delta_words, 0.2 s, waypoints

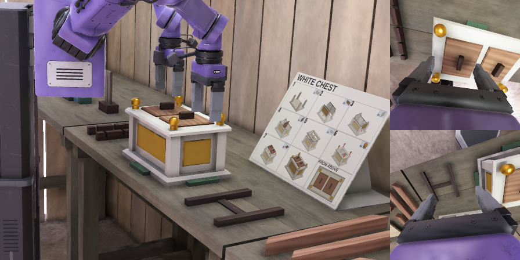R 44 366 1558, 0 100 0, -41 0 91, 94. L -62 382 1899, 0 100 0, 51 0 -86, 94. Base. Camera 1417, 1 26 97, 100 -5 0

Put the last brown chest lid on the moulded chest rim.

R up 1 away 1 tipaway 0 L right 2 up 15 away 66 ccw 5 B500500500
